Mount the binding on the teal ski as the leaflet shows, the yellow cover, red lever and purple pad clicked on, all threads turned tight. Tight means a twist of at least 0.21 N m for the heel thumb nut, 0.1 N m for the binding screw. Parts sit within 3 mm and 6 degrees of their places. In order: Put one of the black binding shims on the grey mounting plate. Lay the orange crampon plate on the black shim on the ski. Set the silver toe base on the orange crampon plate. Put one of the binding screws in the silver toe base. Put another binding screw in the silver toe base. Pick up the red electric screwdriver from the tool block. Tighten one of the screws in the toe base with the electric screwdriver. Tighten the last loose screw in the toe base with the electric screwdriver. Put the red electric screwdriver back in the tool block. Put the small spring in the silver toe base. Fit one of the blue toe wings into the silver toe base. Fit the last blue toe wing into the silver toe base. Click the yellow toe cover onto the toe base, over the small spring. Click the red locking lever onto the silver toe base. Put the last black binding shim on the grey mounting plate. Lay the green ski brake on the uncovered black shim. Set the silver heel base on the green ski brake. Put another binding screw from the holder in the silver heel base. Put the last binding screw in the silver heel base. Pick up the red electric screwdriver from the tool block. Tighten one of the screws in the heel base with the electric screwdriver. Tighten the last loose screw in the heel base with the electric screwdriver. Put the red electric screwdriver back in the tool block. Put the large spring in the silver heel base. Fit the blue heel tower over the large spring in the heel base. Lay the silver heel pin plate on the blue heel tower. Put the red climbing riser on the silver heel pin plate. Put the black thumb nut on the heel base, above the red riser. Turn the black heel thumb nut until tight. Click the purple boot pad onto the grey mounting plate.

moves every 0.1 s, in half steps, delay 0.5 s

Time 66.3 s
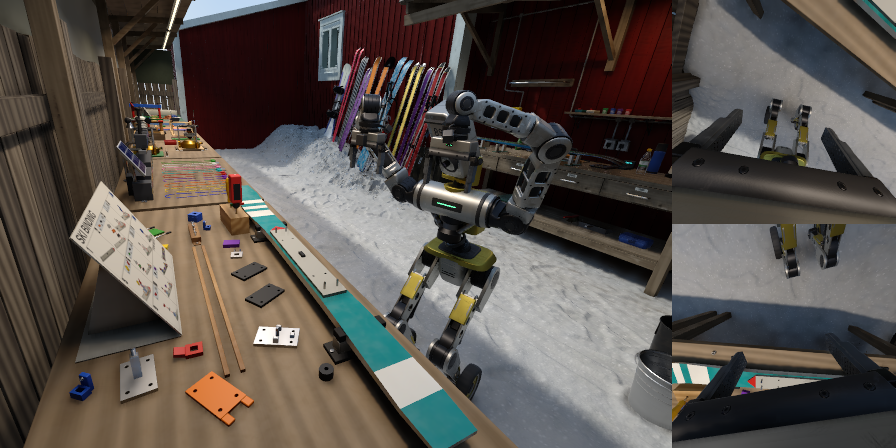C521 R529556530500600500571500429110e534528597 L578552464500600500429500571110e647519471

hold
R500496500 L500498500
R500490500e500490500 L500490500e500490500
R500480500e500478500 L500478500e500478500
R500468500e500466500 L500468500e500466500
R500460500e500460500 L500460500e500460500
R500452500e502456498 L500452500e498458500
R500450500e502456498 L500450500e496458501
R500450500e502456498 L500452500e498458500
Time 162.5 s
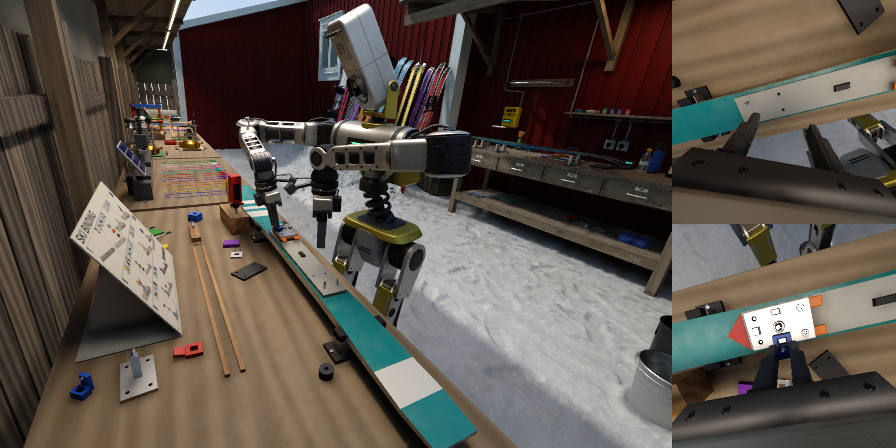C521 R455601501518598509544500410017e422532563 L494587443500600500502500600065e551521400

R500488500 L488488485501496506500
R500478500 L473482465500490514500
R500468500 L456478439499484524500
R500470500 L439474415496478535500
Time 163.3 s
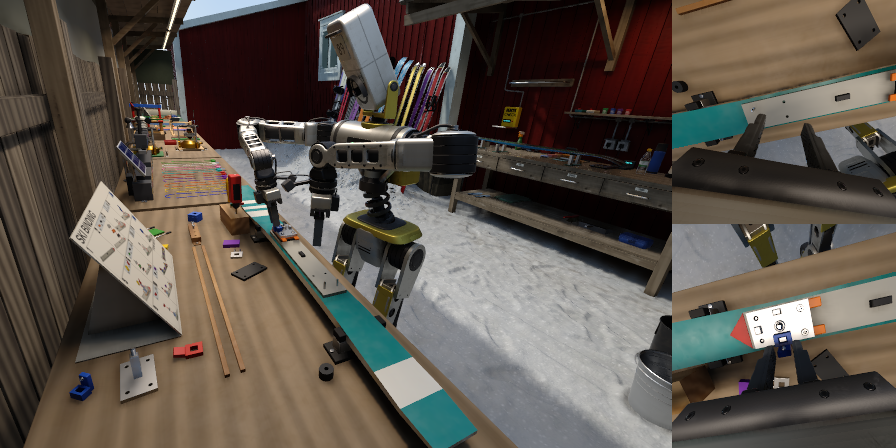C521 R455599501518598509545500411025e422531563 L490585438492600499497500600050e554520399

L433480400487474540500
L447484420488480530500
L465490448492488517500
L480494472495494511500
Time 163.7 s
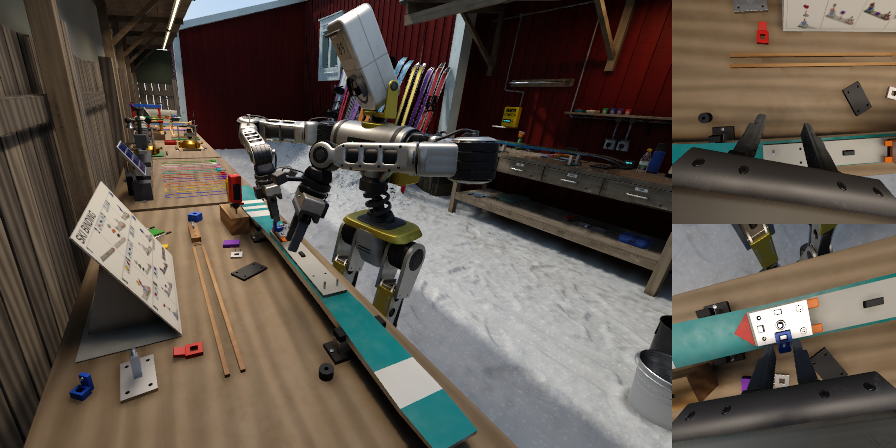C521 R455596501518598509545500411025e422530564 L475579416462592490476500597050e563522398

L491498489
L498500498
hold
hold
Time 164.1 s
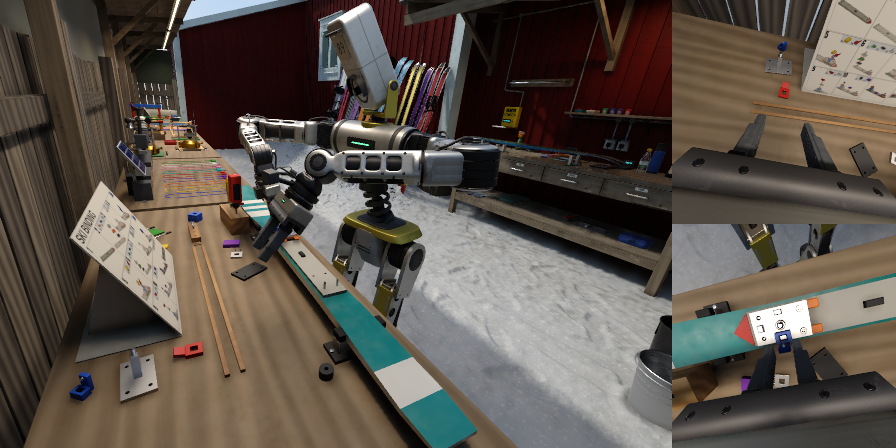C521 R455596501518598509545500411025e422530564 L462575396444579475460500592050e564525397

hold
R500476500
R500450500
R500440500
R502446500
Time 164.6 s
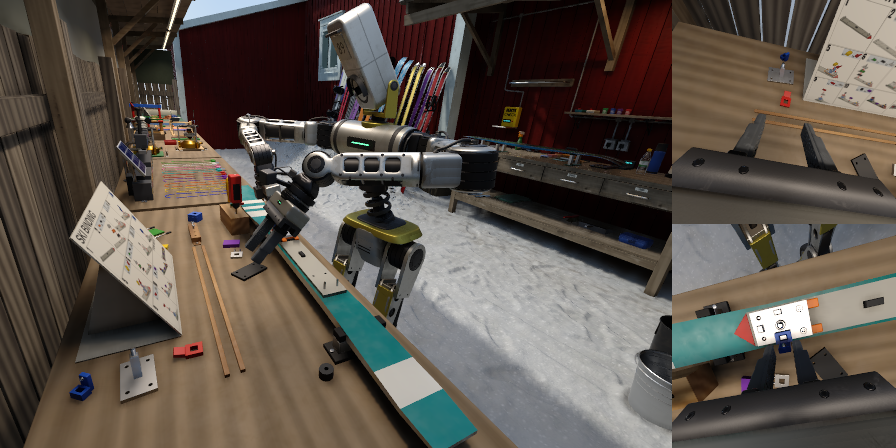C521 R455596501518598509545500411025e422530564 L460575394441576473458500591050e563526397

R500466500
hold
R500500500
hold
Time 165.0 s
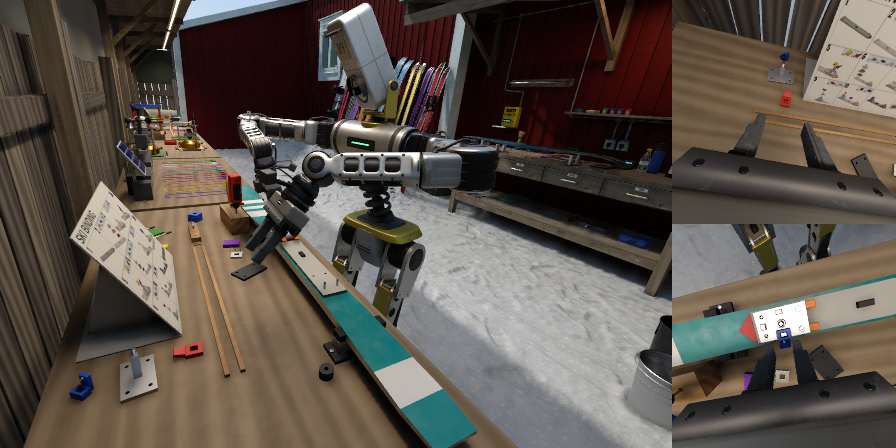C521 R455588501517598508545500411025e422526565 L460575394441576473458500591050e563526397

hold
B500500504
B500500511
B500500519
B500500527
L502500500500498500500 B500500535
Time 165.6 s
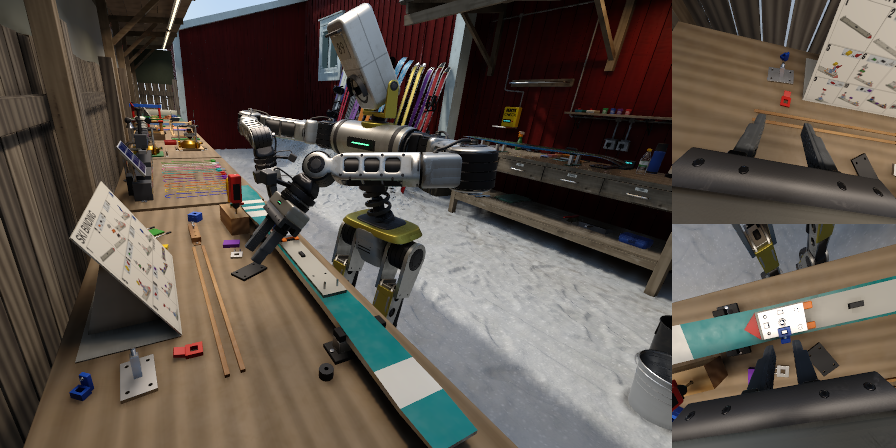C521 R455583501518598509545500411025e422525565 L460575394441576473458500591050e563526397

B500500543
L502500498 B500500550
B500500556
B500500562
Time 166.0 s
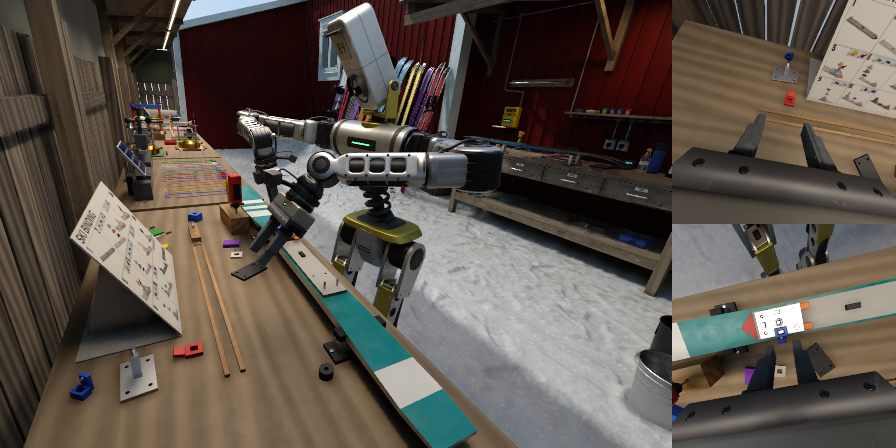C521 R456583499517598509548500412025e421525561 L464575392442576471456500590050e567526398

B500500567
R502500498 L502500500 B500500572
Re500492500 B500500576
B500500579
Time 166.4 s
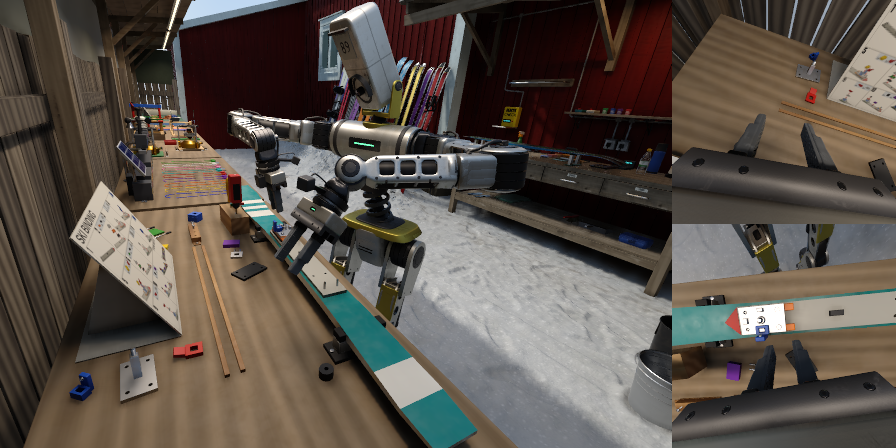C521 R460583487516598512560500420025e416525540 L484575382447576463443500582050e587526404

B500500581
B500500583
B500500584
B500500584
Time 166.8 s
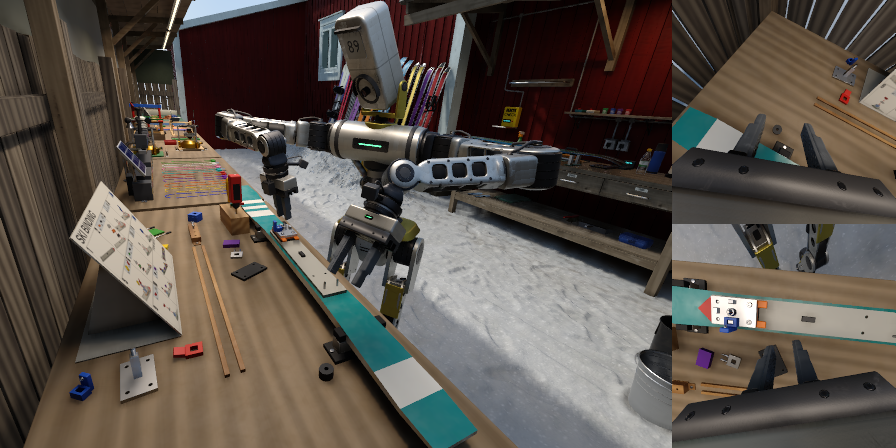C521 R469583470513598515575500434025e415524513 L514575373456576453427500568050e611526416

B500500584
B500500582
B500500580
B500500577
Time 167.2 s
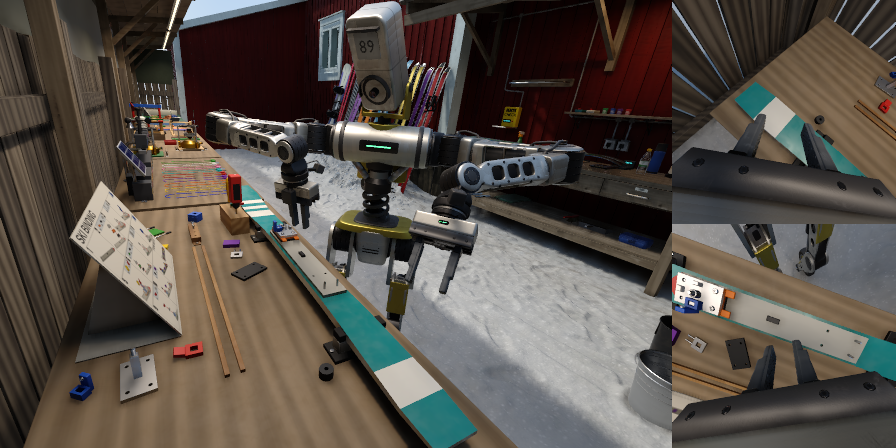C521 R482583456510598517587500451025e419524490 L546575370467576445414500552050e629526431

B500500573
B500500569
B500500564
B500500558
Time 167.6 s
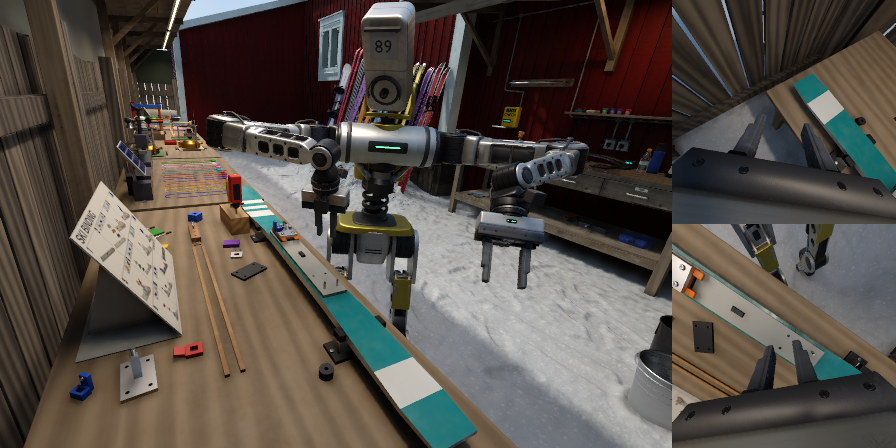C521 R500583443505598519597500474025e430524460 L583575376482576438404500529050e649526456

R498500500 L498500500 B500500551
B500500544
B500500537
B500500530
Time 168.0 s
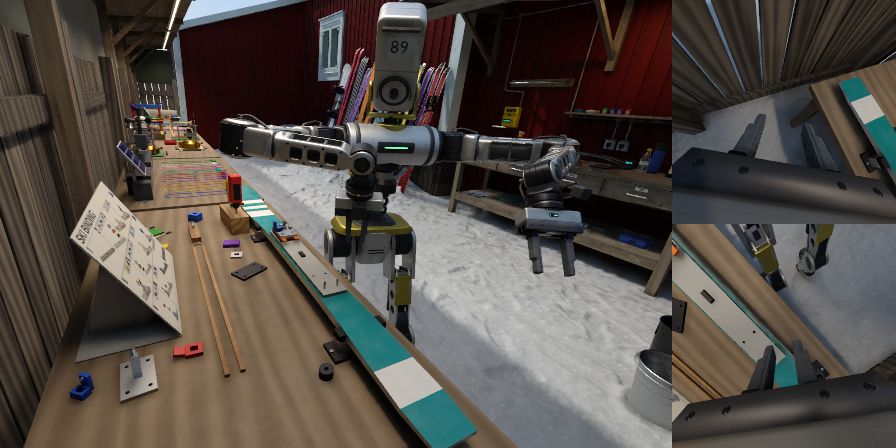C521 R518583436501598520600500496025e447524438 L614575389496576436400500507050e661526481

L500500498 B500500523
L498500498 B500500514
R498500500 L498500498 B500500506
L498500498 B506500501
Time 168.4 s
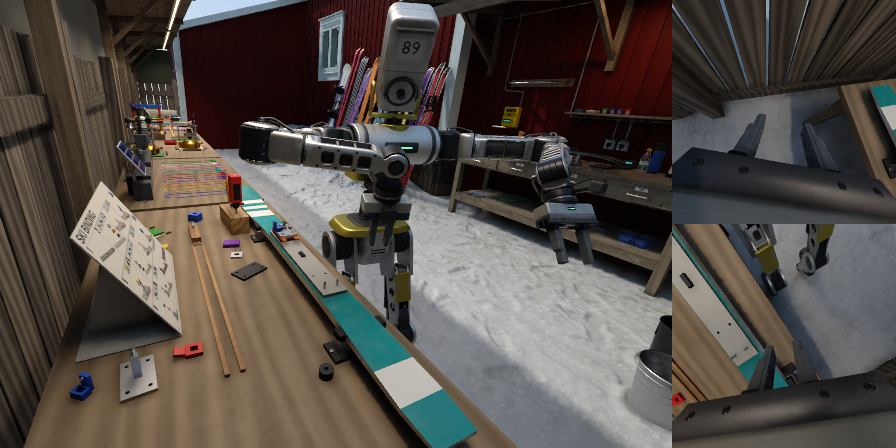C521 R532583433498598520599500512025e461524424 L634575402506576436400500491050e666527500

B518500500
B532500500
B544500500
B553500500
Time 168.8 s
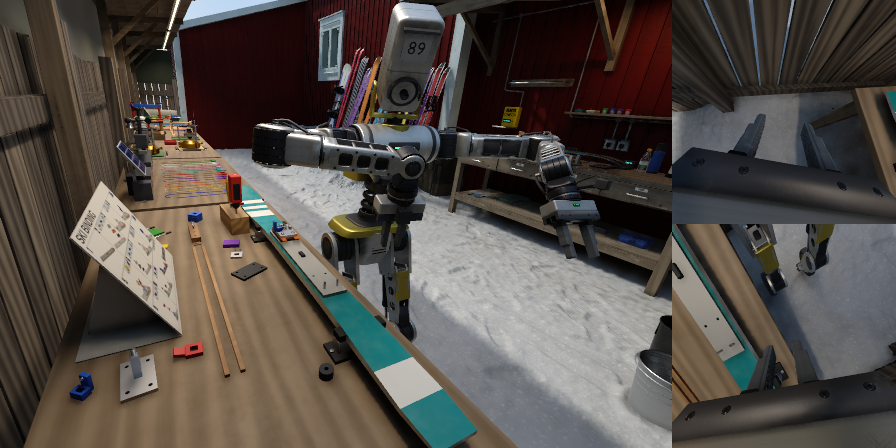C521 R538583433496598519598500519025e468524418 L643575409510576436401500484050e667526509

B559500500
B563500500
B563500500
B559500500
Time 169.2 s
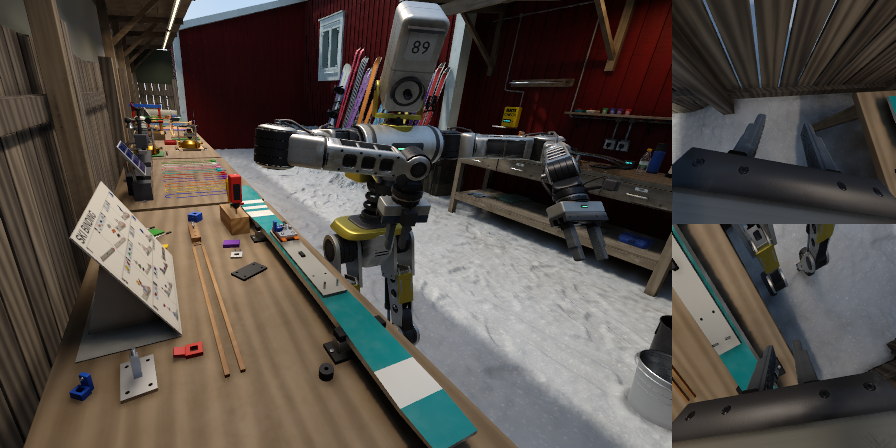C521 R542583425496598519598500519025e473524407 L646575401511576436401500484050e672527498

B552500500
B543500500
B531500500
B518500500
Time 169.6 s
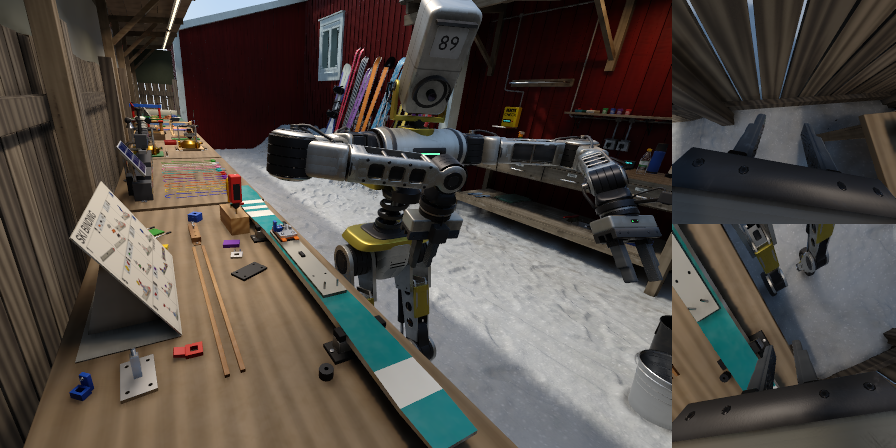C521 R553583401496598519598500519025e484524384 L658575377511576436401500484050e684526474

hold
hold
hold
hold
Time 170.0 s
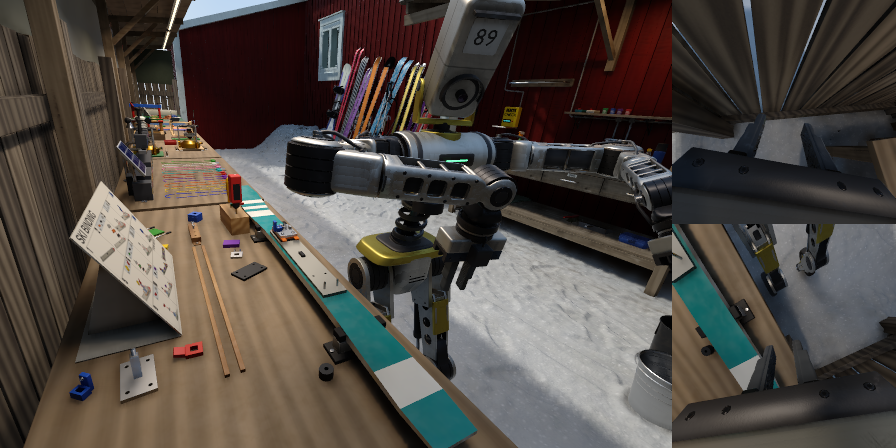C521 R562583382496598519598500519025e493524366 L667575358510577437401500484050e692526457

hold
hold
hold
R490498499500506500500
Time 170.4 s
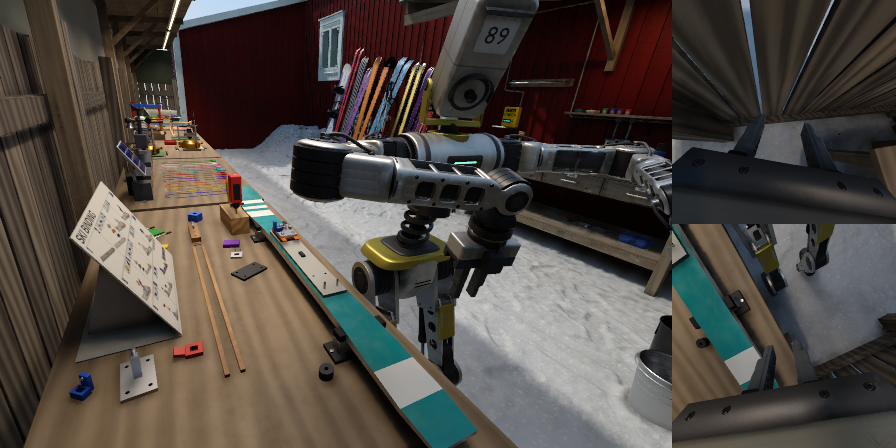C521 R563583380496598519598500519025e493524365 L668575355511577436401500484050e692526455

R477496497500516500500
R457498495502532500500
R439500494502546500500
R422504490502558500500
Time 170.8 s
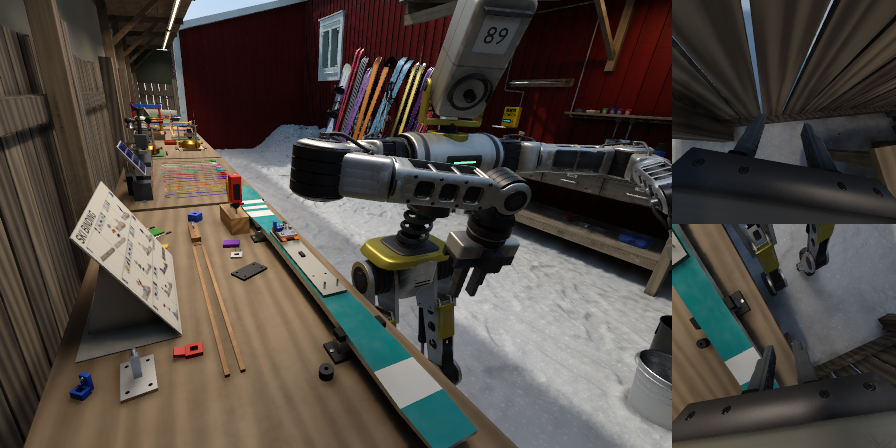C521 R563583380496598519598500519025e493524365 L668575356511576436401500484050e692526456

R414506489504568499500
R412508489504574499500
R414508487504574499500
R418508486502572500500
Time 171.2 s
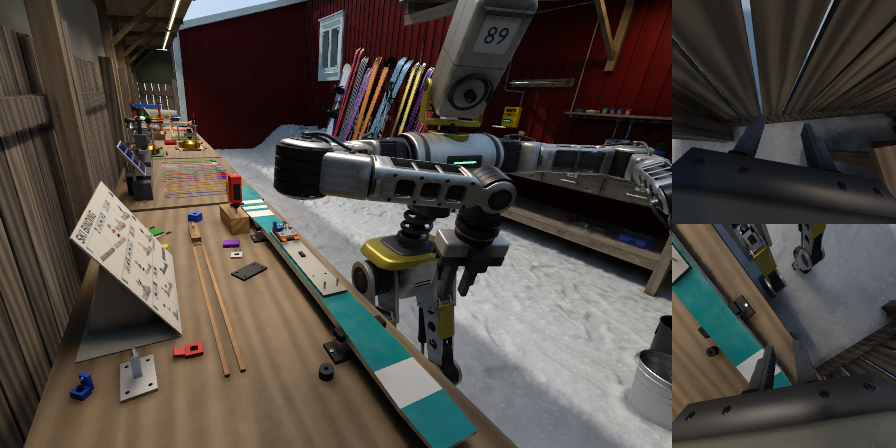C521 R555583379501598520600500498025e482525371 L668575355511576436401500484050e692527456

R420508486502574500500
R420510486502574500500
R420510486502574498500e463520606
R422510486502574498500e473522600
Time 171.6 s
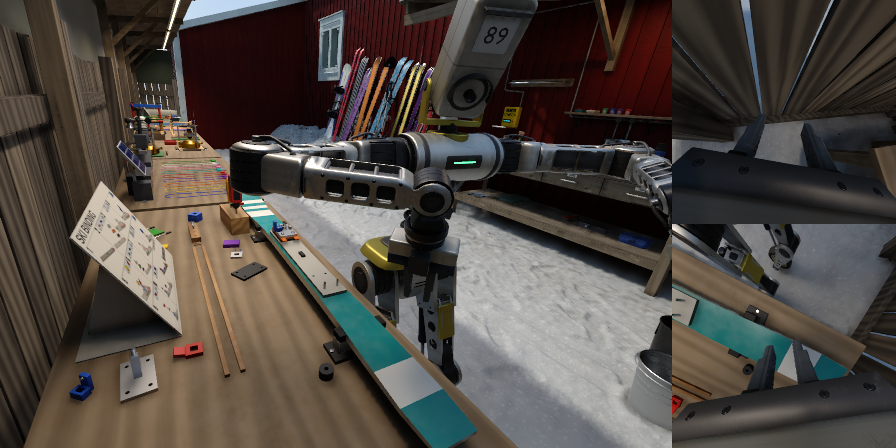C521 R536584376513597519585499448025e461530390 L668575355510576436401500484050e692527456

R424508486502574498500e483520591
R425510483500574498500e489518588
R426510485500574498500
R424510486500574498500
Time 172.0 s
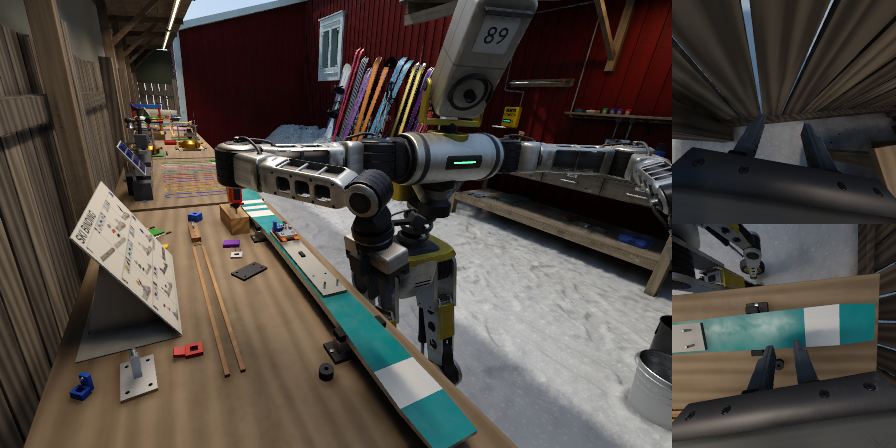C521 R521586374521597512551500414025e452532407 L668575355510576436401500484050e692527456

R421510484500574498500
R423510484498574498500e506510560
R424510486498574498500e507512556
R424510486498574498500e508508545
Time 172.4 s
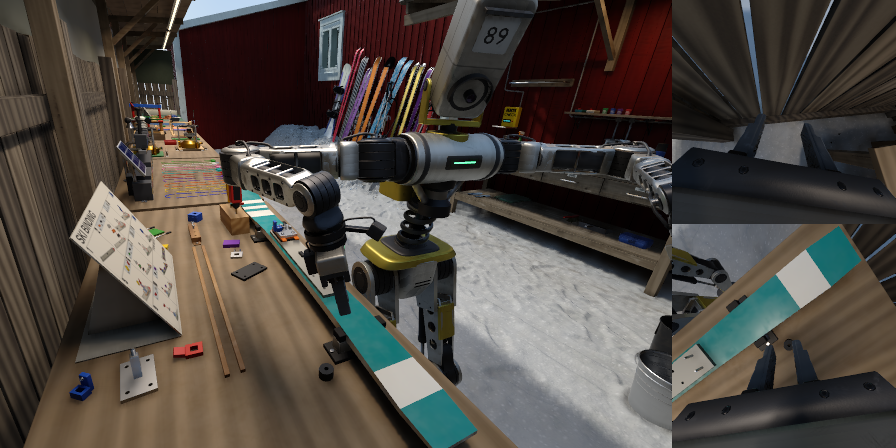C521 R505588371527596499498500400025e448537428 L668575355511576436401500484050e692526456

R422510486498574498500e507504539
R420512486498574498500e508506527
R420512486498574498500e505504526
R420512486496574499500e504502518
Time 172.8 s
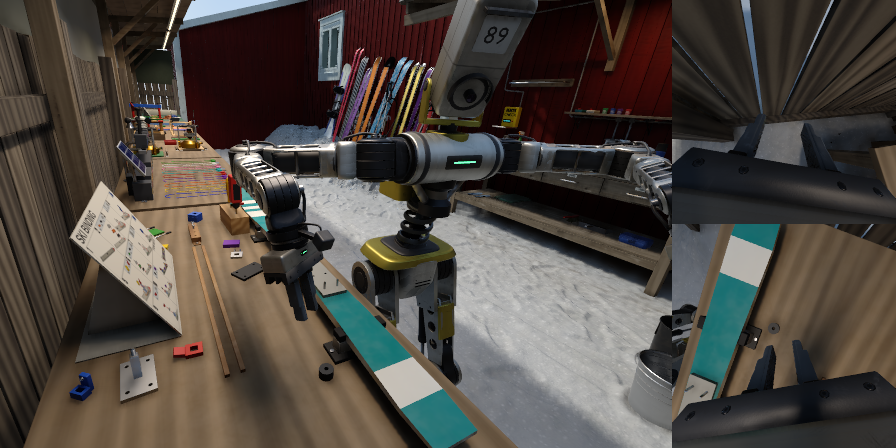C521 R488590368524596484445500416025e449538443 L668575355511577436401500484050e692526456

R418512488496574501500e503504510
R418512488498574500500e500504502
R418512490498576500500e499506494
R418514490496576502500e498508488
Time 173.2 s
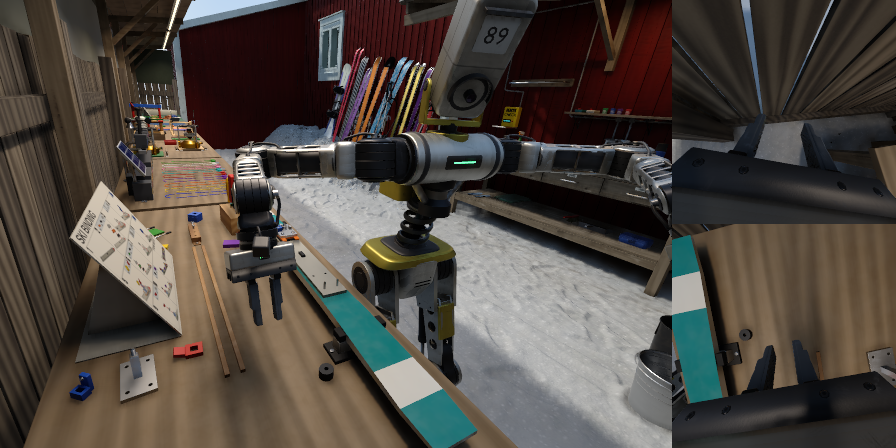C521 R469593365512595471407500464025e451540452 L668575355511576436401500484050e692526456

R416514491496574502500e497508480
R414516493496574502500e495504476
R414516493498574502500e494506467
R414516493498574502500e493504459
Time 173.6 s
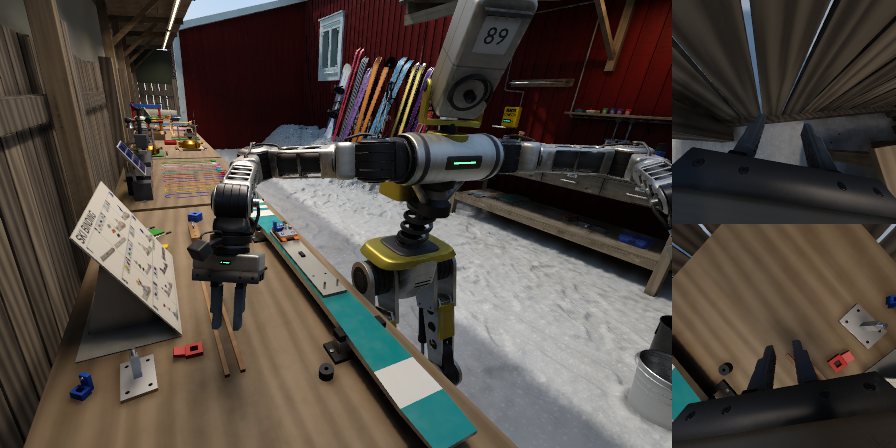C521 R453595363497594467401500511025e451540453 L668575355511576436401500484050e692527456

R412516493498576502500e494504452
R411520495499576504500e495504446
R411520495499574504500e496500436
R411524495499572504500e499498428
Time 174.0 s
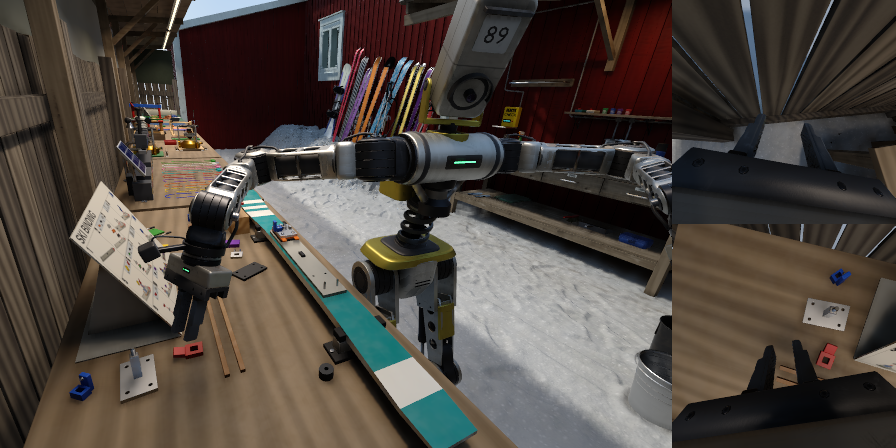C521 R435599361478593472421500562025e450542450 L668575356511577436401500484050e692526456

R411528495501572504500e503494413
R419530496501564504500e509494410
R433530497500554502500
R455522498500536502500
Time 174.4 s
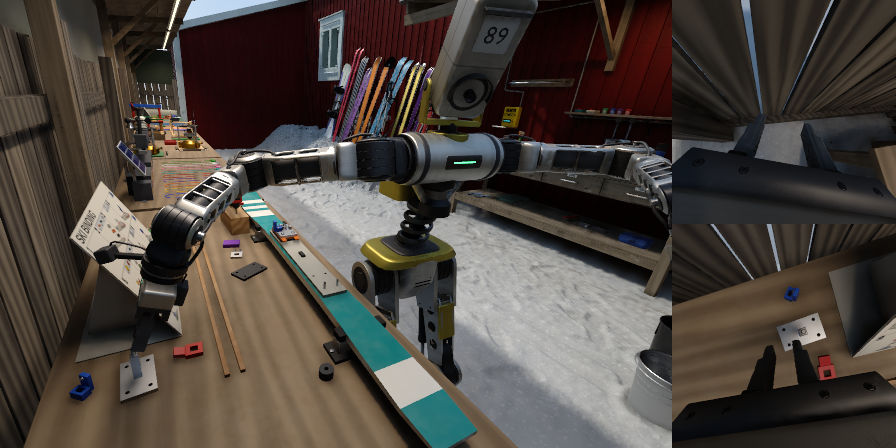C521 R414603360464593490473500596025e449543436 L668575355511576436401500484050e692527456

R471512498498522502500
R486506498498510502500
hold
hold
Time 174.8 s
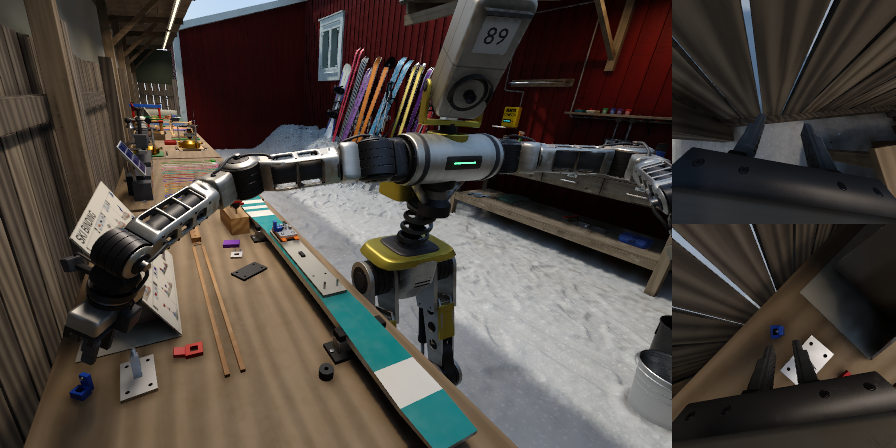C521 R397609360461592509520499598025e450541417 L668575355511576436401500484050e692526456

hold
R498512498500494500500
R494522497500490500500
R496522497500492500500
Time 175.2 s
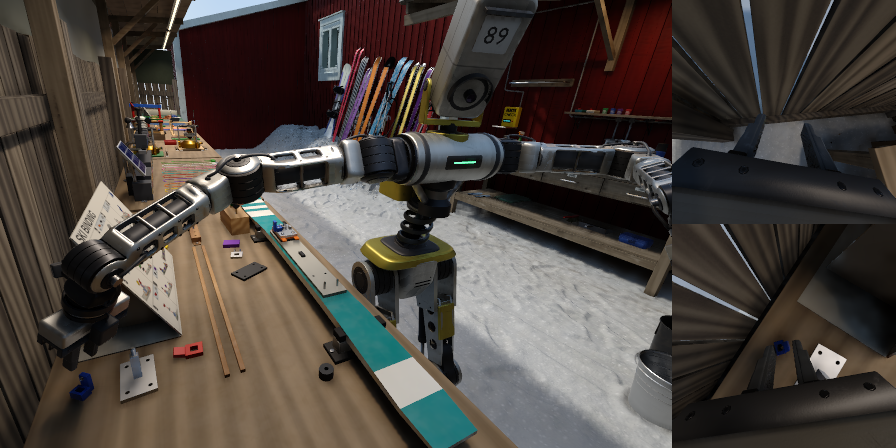C521 R392611359461591512530500595025e452540411 L668575355511576436401500484050e693526456

R498518498e504490485
R496514502500498500500e505472475
R496516502e510468466
R502520500
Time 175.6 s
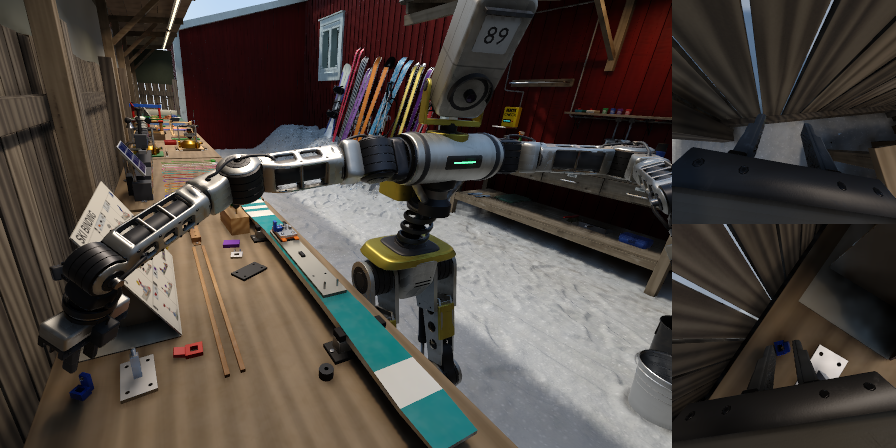C521 R392613359461591511527500596025e452540410 L668575356511576436401500484050e692526456

R502520498
R500522498
R500526500
R500524500
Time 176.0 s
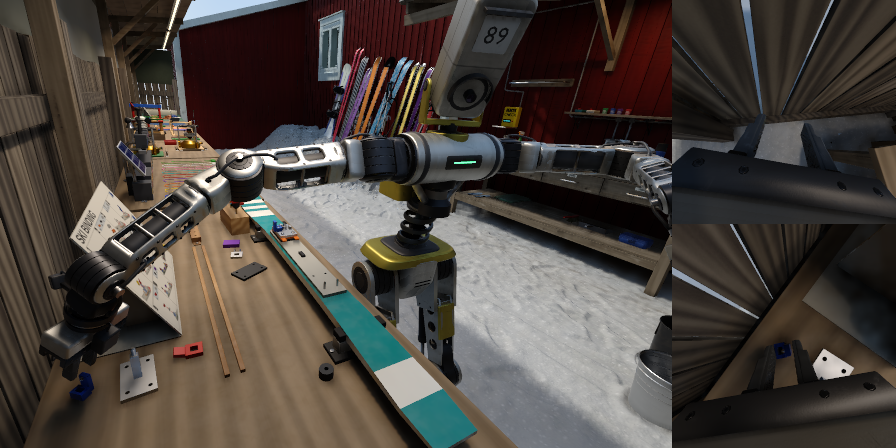C521 R391616359460591510524500597025e453538407 L668575355511576436401500484050e692526456

hold
hold
hold
hold
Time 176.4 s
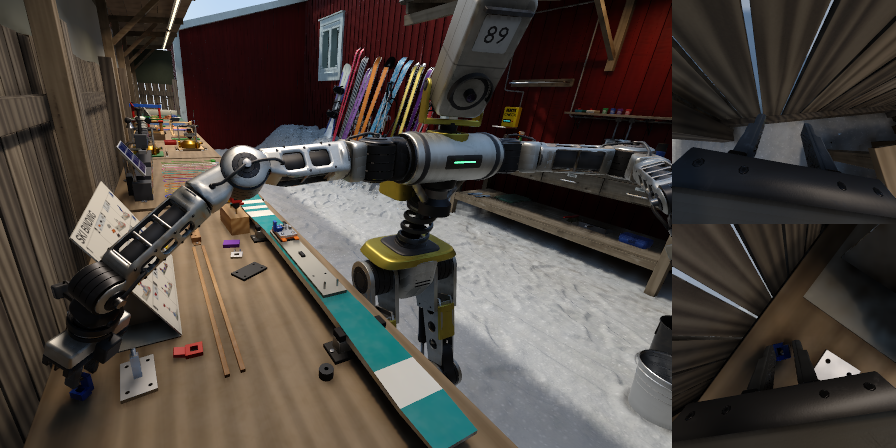C521 R391622359460591510524500597025e457535397 L668575355511577436401500484050e692526456

R502500500500500500475
hold
hold
hold
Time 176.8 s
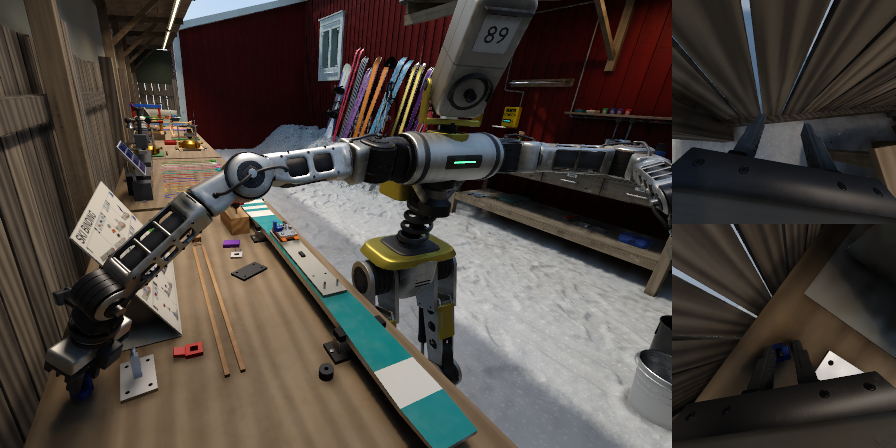C521 R391623359460591510524500597025e458536396 L668575356511576436401500484050e692526456

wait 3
R500494500
R502488502500498498500
R512480500501488496500
R520472497499478496500
R524468495498474498500
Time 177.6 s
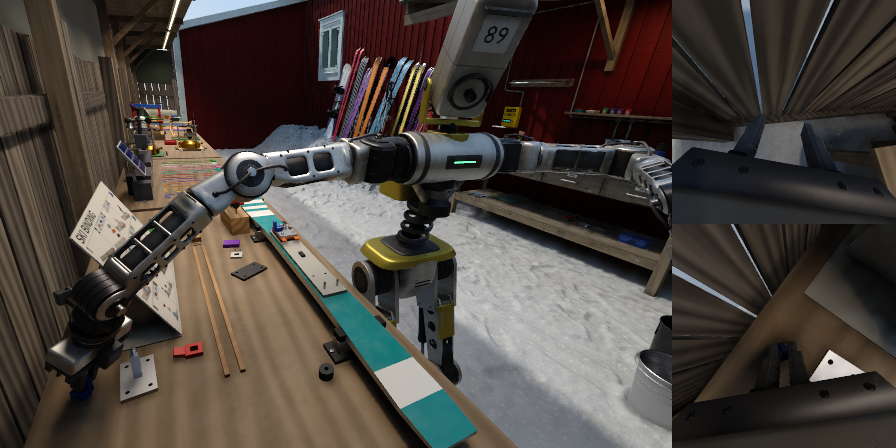C521 R392623359460591510524500597013e458536396 L668575355511576436401500484050e692526456

R535460493499464496500
R559450490501446494500
R575444490501432494500
R583446489501428492500
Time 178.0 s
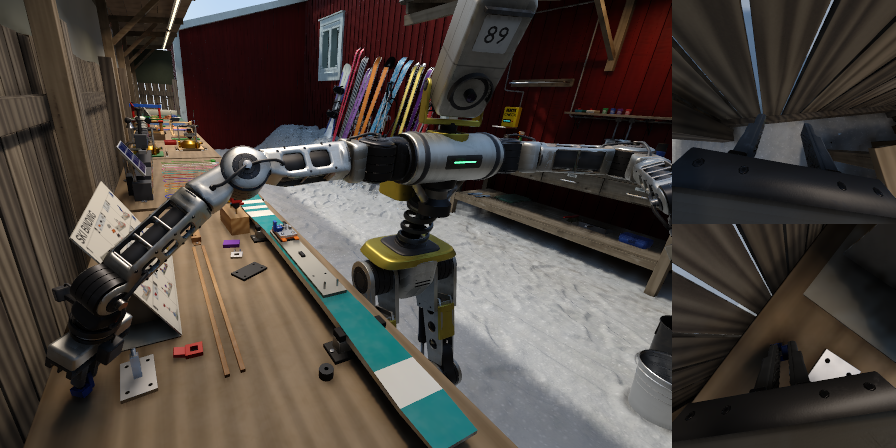C521 R393620359462592508518499598013e453534406 L668575355511577436401500484050e692526456

R585452489503426490500
R586456491505426491500
R584460493507426491500e499498538
R584462493507426491500
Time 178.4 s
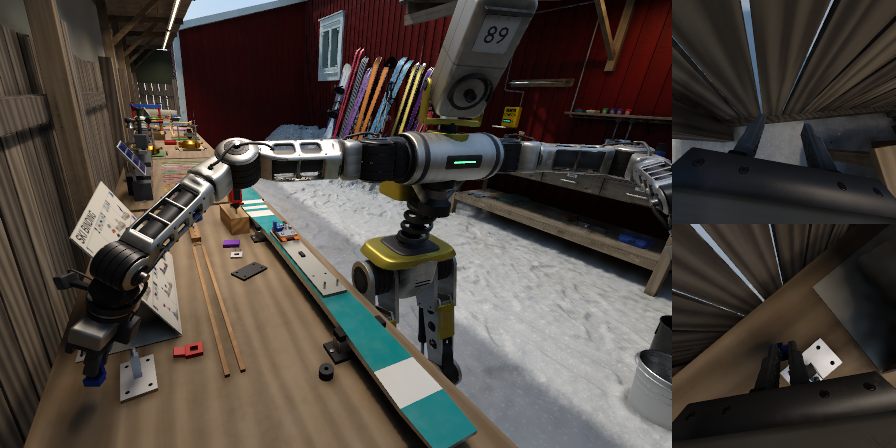C521 R401613357464593498492499600013e449533419 L668575355511577437401500484050e692526456

R584464493507426493500
R582466495507426495500
R582466495509426495500e501502504
R580466498510426497500
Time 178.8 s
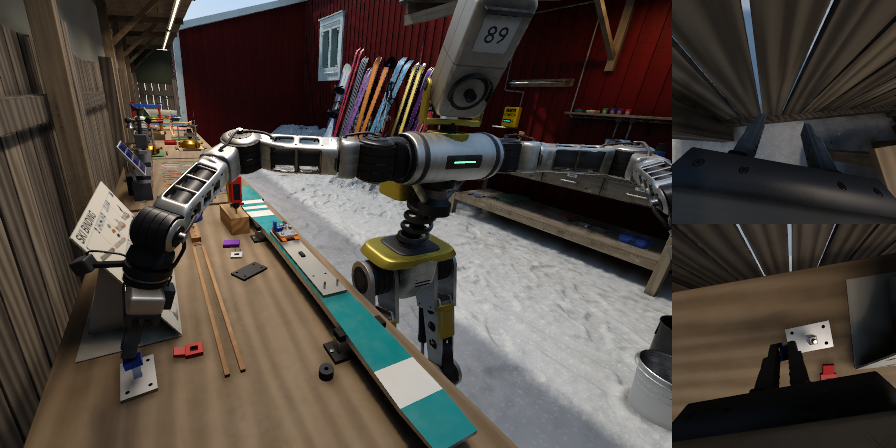C521 R419601355474595482442500582013e448529433 L668575355511577436401500484050e692526456

R580466498510426499500
R580466498510426499500
R580468498510426501500e499502476
R580468498508426503500e500506470
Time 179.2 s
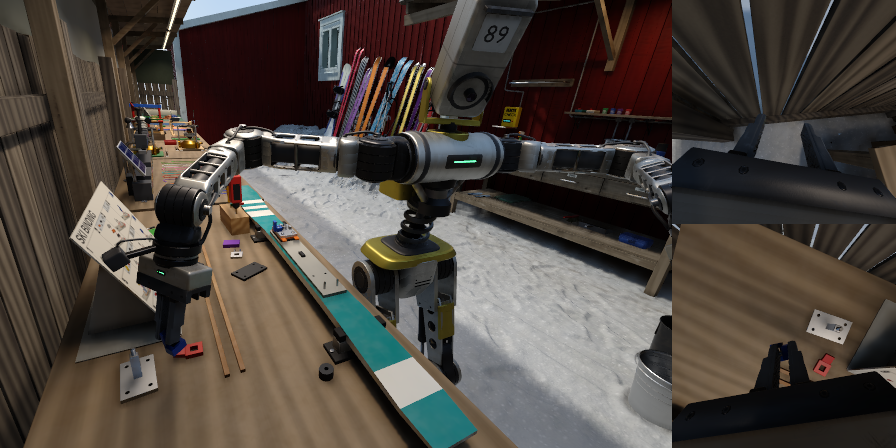C521 R439592354492597478406500533013e448529437 L668575355511577436401500484050e692526456

R580468498508426503500
R581468500509426505500
R583470499507426505500
R584470497505426505500
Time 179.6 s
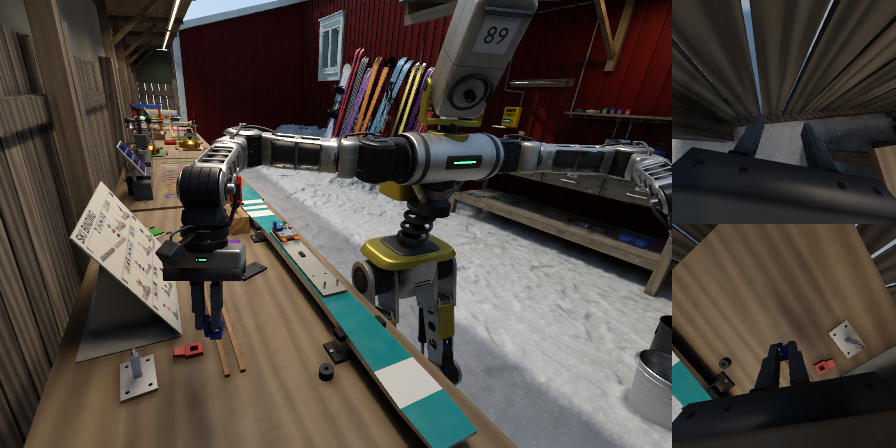C521 R456585353503599484402500479013e448528434 L668575355511576436401500484050e692526456

R588470497505428507500e510510438
R590472496505430507500
R586478497503436508500
R576486498503444506500
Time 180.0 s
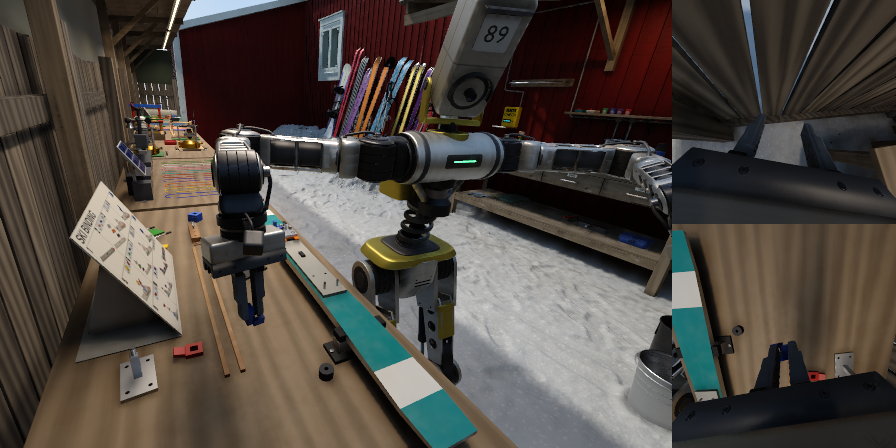C521 R473578353507600493428500431013e448528425 L668575355511577436401500484050e692526456

R560494498501458504500
R540500497500474502500
R522502497500486502500
R508502499
